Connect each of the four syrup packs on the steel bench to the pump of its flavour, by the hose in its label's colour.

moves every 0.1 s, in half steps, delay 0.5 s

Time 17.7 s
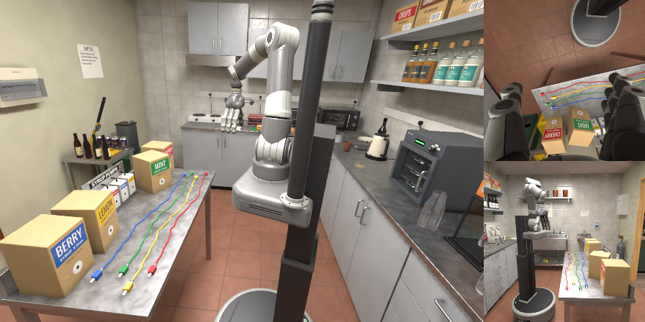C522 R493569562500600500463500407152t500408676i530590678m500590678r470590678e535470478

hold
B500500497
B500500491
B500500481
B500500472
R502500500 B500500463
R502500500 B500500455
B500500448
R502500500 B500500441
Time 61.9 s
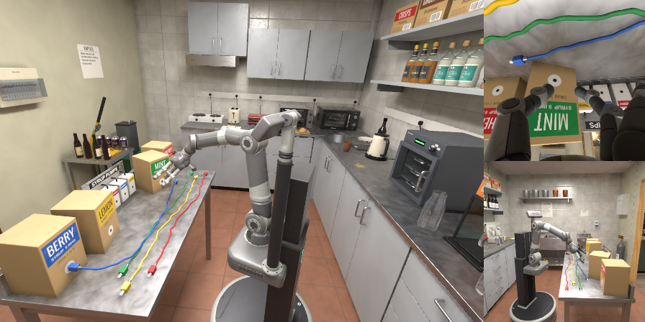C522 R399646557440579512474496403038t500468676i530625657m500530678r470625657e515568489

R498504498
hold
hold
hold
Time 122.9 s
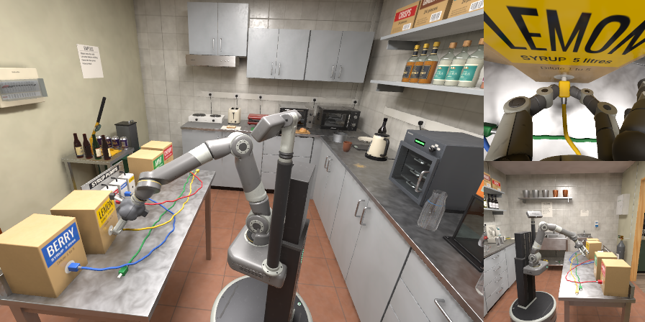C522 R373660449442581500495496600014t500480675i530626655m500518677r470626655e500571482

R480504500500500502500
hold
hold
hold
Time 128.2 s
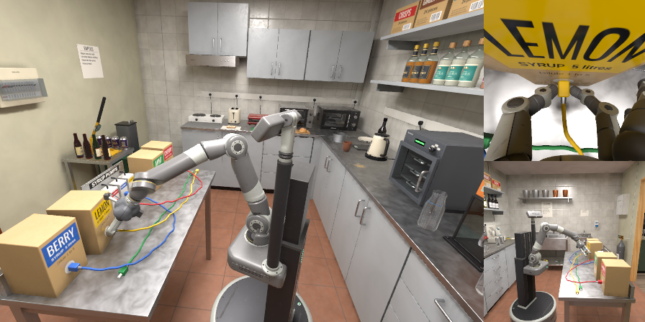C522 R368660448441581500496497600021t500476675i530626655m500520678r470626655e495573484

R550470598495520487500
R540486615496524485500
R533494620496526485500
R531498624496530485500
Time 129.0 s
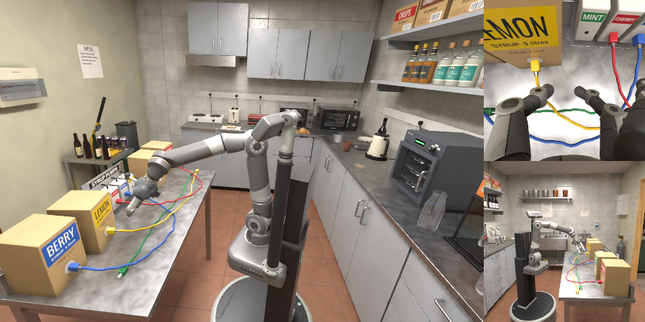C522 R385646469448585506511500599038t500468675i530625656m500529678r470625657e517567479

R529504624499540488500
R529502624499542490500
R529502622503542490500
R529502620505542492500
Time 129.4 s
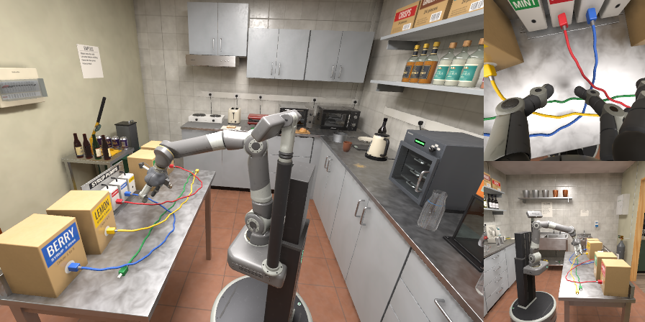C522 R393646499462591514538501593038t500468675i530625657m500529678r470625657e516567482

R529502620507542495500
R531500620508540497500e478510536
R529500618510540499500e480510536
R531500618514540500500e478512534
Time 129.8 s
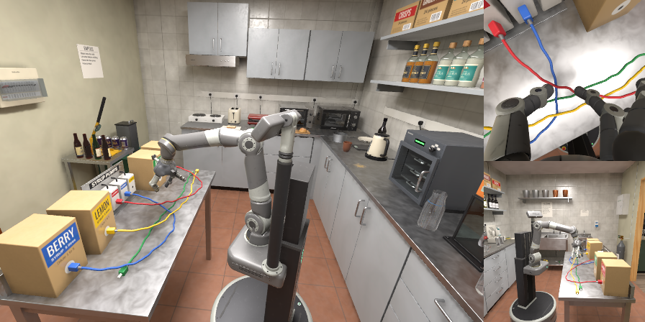C522 R399646523474594522561499579038t500468675i530625657m500529678r470625657e512568487

R532500616516538500500
R531498618518538500500
R533498618518536502500
R533502618518532502500
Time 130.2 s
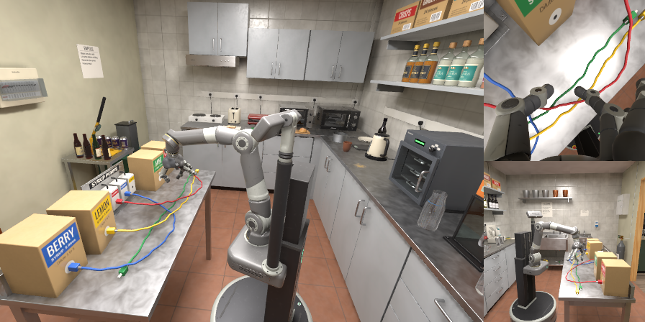C522 R406647550487594532583493556038t500468675i530625657m500529678r470625657e507570494

R533502618518530502500
R531506618518528502500
R530512616518526502500
R525522607516522504500e474530550
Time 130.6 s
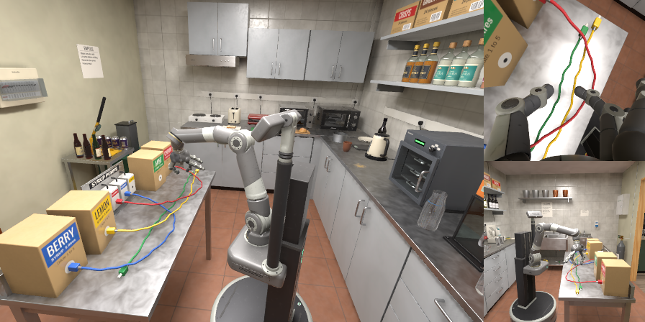C522 R414646580500589545596488524038t500468675i530625657m500529678r470625657e500574503

R516532594514516504500
R505544567510512501500
R492552535508508501500
R487542513
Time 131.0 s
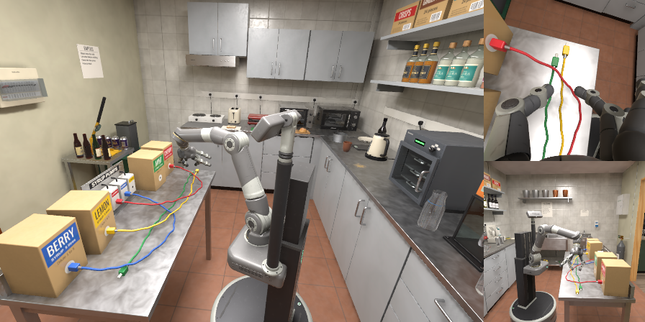C522 R421647603509584553599488502038t500468675i530625657m500529678r470625657e495578510

R490526501
R496512500
hold
R500502500
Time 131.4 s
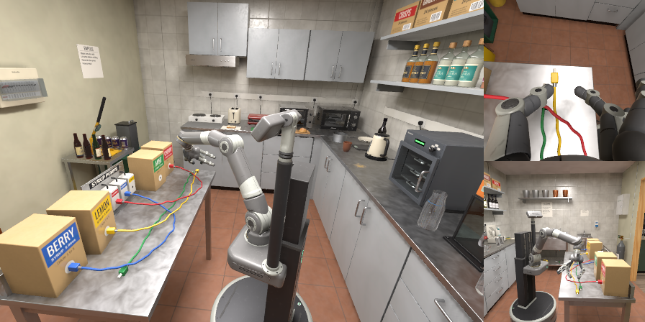C522 R425654624516579559599490487038t500468675i530625657m500529678r470625657e489585520

hold
hold
hold
R499506510
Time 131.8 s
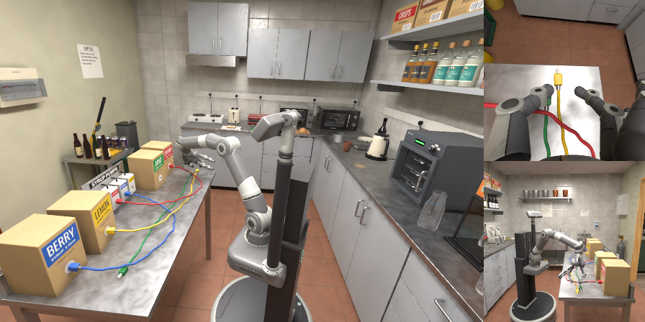C522 R423660626516578560599491485038t500468675i530625657m500529678r470625657e487588522

R496516520
R495532530
R494538534500500502500
R497540526
R499536512
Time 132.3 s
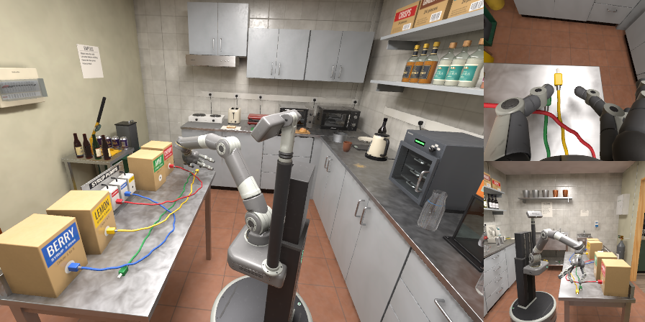C522 R423661626516578560599491486038t500468675i530625657m500529678r470625657e487588522

R500528502
R500516500500498500500
R500508500
Rt500500501
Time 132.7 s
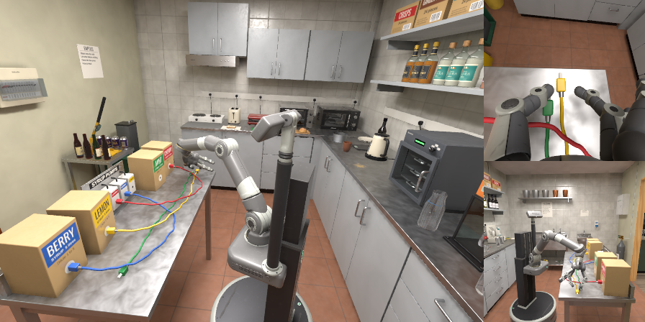C522 R422667632516578560599491485038t500468675i530625657m500529678r470625657e484592526

hold
hold
Rt500507500m500493500
Rt500512500m500489500
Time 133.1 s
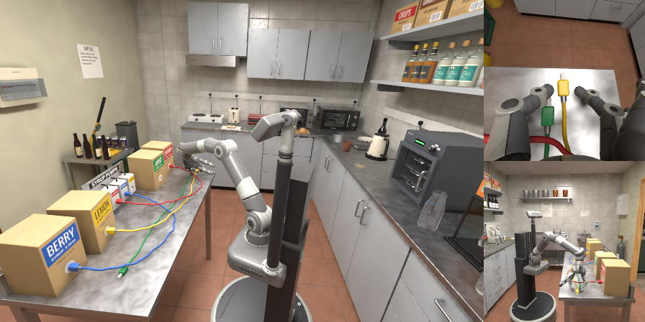C522 R422673634515578560599492486038t500468675i530625657m500529678r470625657e483594528

Rt500512500m500489500
hold
Rt500508497i500498502m500487495r500498501
Rt500521490i500496504m500467483r500495504
Rt500533481i500493506m500451468r500493506
Rt500535480i500492506m500450466r500492506
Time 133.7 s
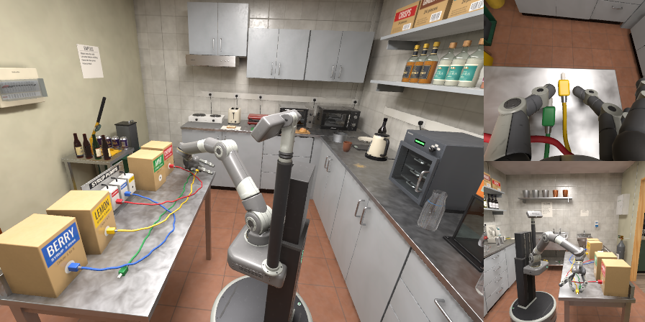C522 R422673634515578560599492486028t500473676i530625657m500524678r470625657e483594528

Rt500535480i500492506m500449466r500492506
Rt500534481i500492506r500492506
Ri500492505r500492505
Ri500492505r500492505
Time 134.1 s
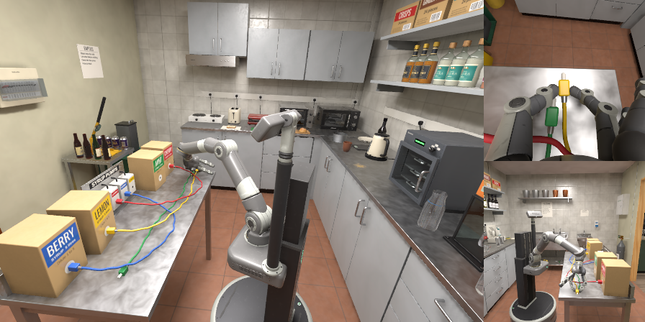C522 R422673634515578560599492486016t500479676i530623658m500518677r470622659e483594528

Ri500492505r500492505
Ri500514490r500517488
Ri500517488r500520485
Ri500517487r500518486
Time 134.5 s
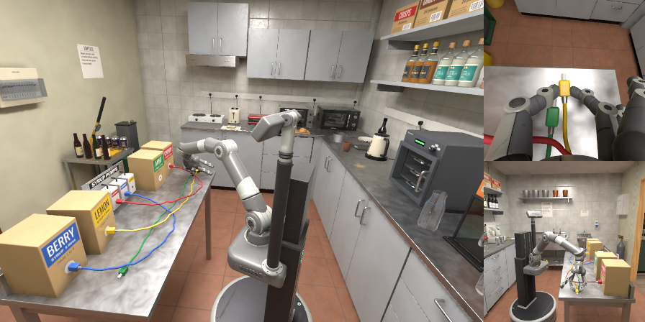C522 R422673634515578560599492486014t500481674i530614665m500518677r470613666e483594528

Ri500509493
hold
hold
hold
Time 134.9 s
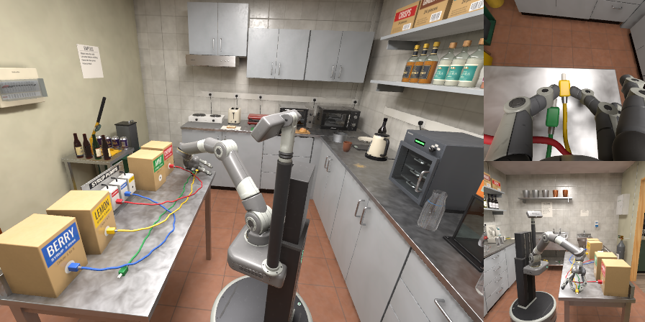C522 R422673634515578560599492486014t500481674i530608669m500518677r470608669e483594528

hold
hold
hold
R502482498
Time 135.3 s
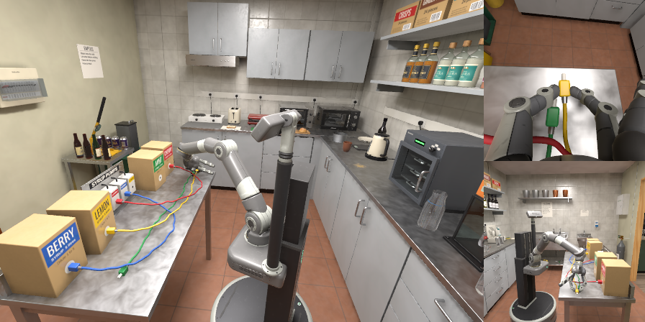C522 R422673634515578560599492486014t500481674i530626655m500518677r470627655e483594528

R506460499500498498500
R516440498502482496500
R527432493503464492500e563448475
R542426484505454490500
R551426475509450489500
R555430458512448485500
R553438441514450485500
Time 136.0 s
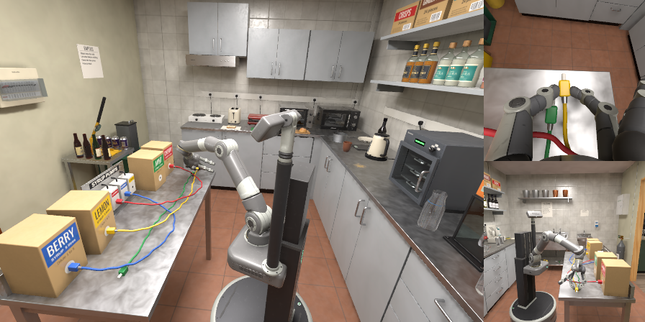C522 R423666633513578562599490492014t500481674i530626655m500518677r470627655e486590526

R542450424516452484500
R528460408518452482500
R505476396522454482500
R488490392524456482500
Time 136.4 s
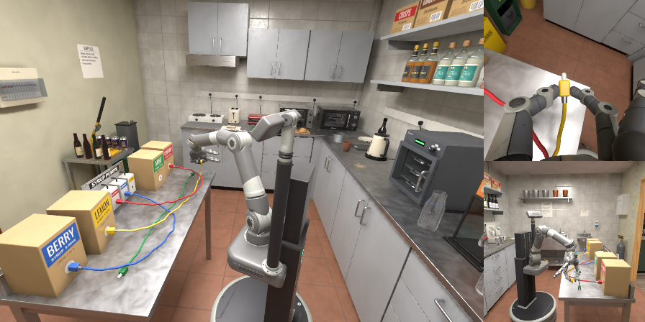C522 R432652629498574568596482523014t500481674i530626656m500518677r470627655e500579518

R470502390524460481500
R459510393526462481500
R448516402526466483500
R445522410524470484500
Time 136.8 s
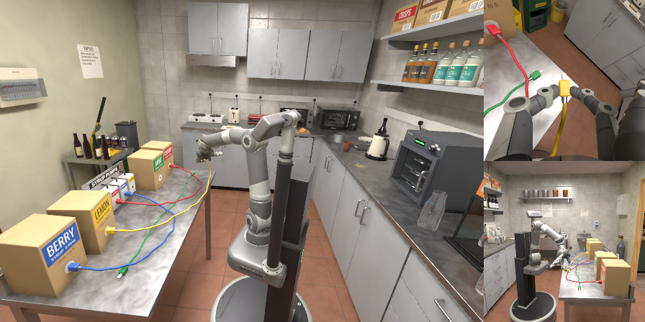C522 R440641611480565574577465553014t500481674i530626656m500518677r470627655e518569495

R437526411524474484500
R433528412526476485500
R425530413526476485500
R422534417526478487500
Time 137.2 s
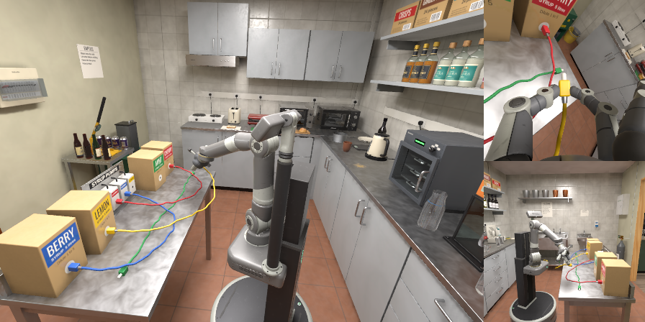C522 R430642584463551577549440563014t500481674i530626655m500518677r470627655e527567475

R418536423523482488500
R415538426521484488500
R411538434519486490500e415524577
R406536439517490494500e403534576
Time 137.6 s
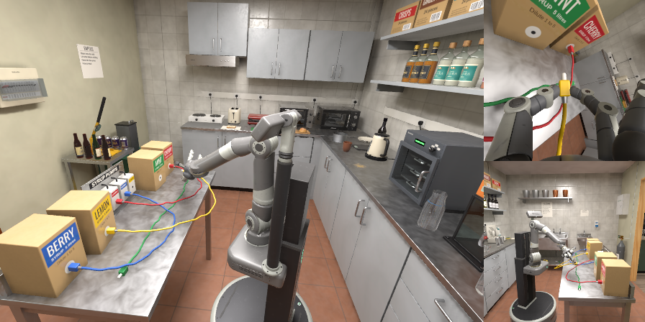C522 R418647567455543579532425559014t500481674i530626656m500518677r470627655e526567475

R400534453513492495500
R396532460509494495500
R399522481506496497500
R408510498
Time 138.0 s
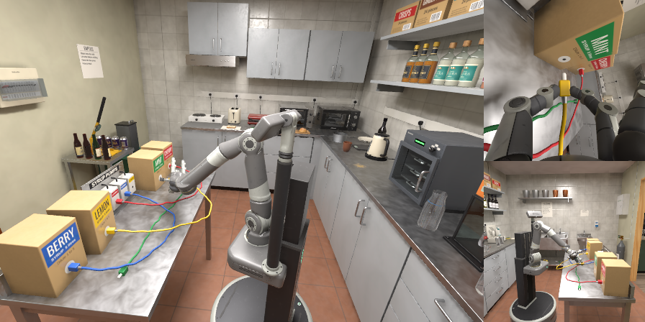C522 R399655550448533579517414547014t500481674i530626655m500518677r470627655e513568487

R425502504
R441500504
R461500504
R478500502500500502500
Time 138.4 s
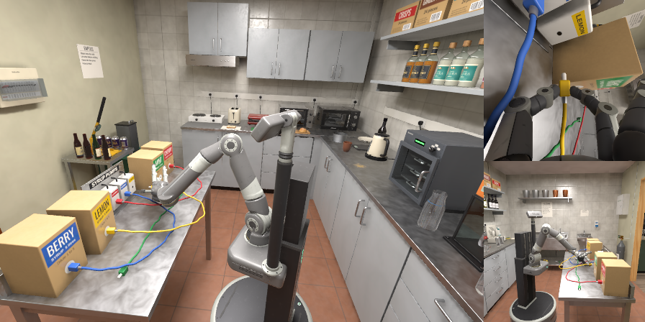C522 R377662540446529579510409541014t500481674i530626656m500518677r470627655e491577501

R490500501
hold
hold
hold
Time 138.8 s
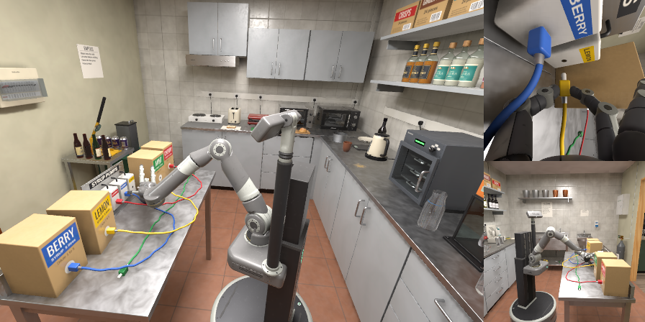C522 R361663541445528579510409540014t500481674i530626656m500518677r470627655e478585505

hold
R494496503500502500500
R488494503
R484496502
R482498502
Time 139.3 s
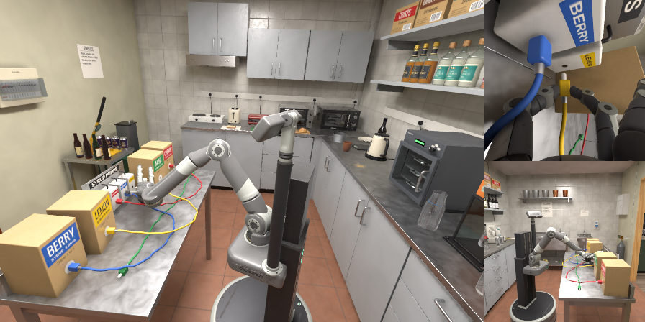C522 R359663541444528578510409540014t500481674i530626656m500518677r470627655e476587505

R481500504
R481500504500504500500
R481498504
R481498504
R483498504
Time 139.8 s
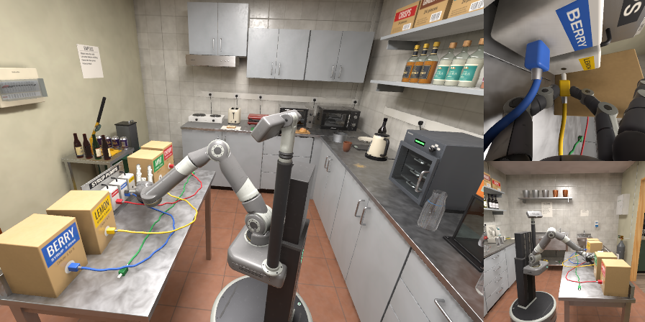C522 R357662541444528578509409540014t500481674i530626656m500518677r470627655e476587505

hold
hold
hold
R484500502
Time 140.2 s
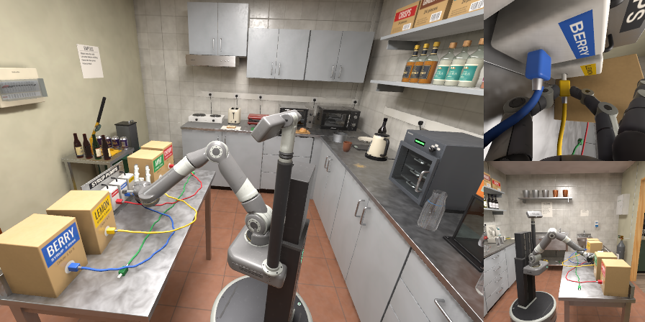C522 R354662541444529578509409540014t500481674i530626656m500518677r470627655e474589506

R477500504
R473500505
R473500507
R469500509
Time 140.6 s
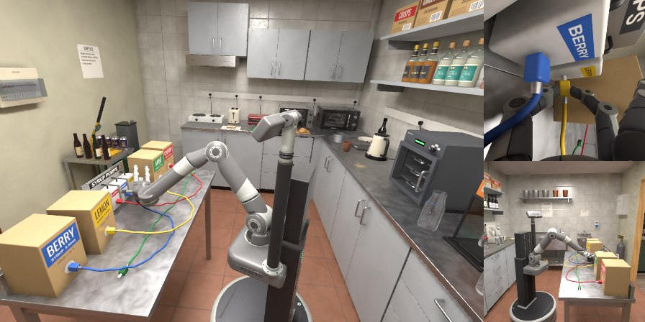C522 R354662541444528578509409540014t500481674i530626656m500518677r470627655e473589506

R467500510
R473500509
R473500509
hold
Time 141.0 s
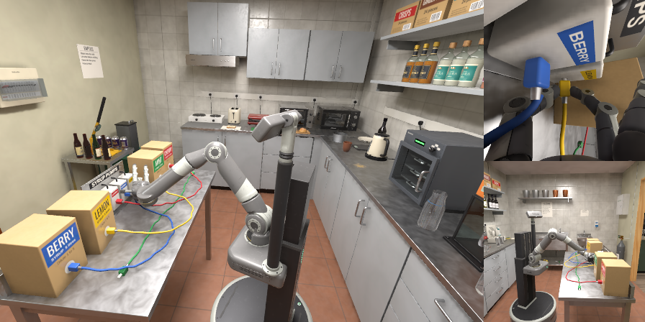C522 R352662541444528578509409540014t500481674i530626656m500518676r470627655e472590506

hold
R479500506
R487498505
R494498503
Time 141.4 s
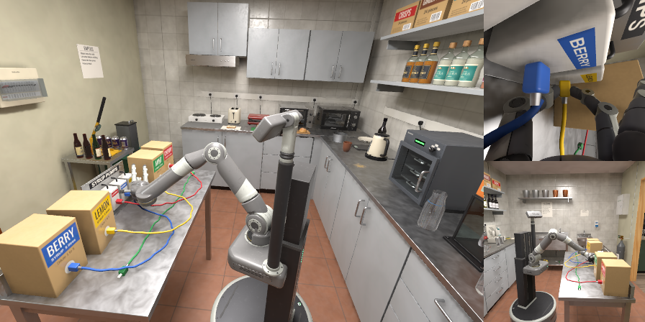C522 R351662542443528577508409540014t500481674i530626656m500519676r470627655e471591506

R500498502
R502498500
hold
hold
Rt500489501i500498501m500493497r500498502
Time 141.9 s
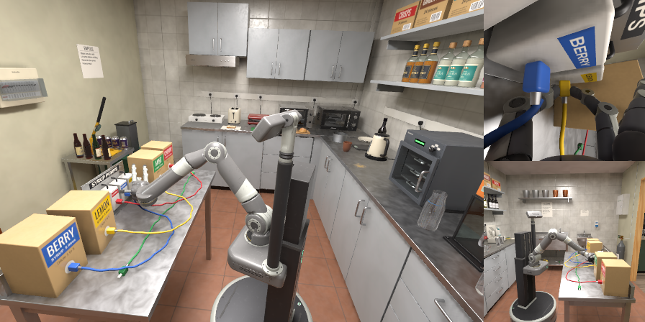C522 R351662542443528577508409540014t500481674i530626656m500518676r470627655e472590506

R498498500t500484502m500515502
Rt500483502i500499501m500518502
Rt500486501m500519502
Rm500505500
Rm500497500
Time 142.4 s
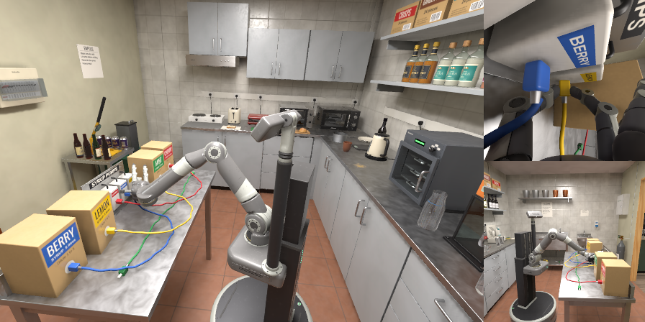C522 R351662542443528577508409540014t500481674i530626656m500518677r470627655e472590506

Rt500499500
Rt500501500
Rt500503500m500498500
Rt500504500
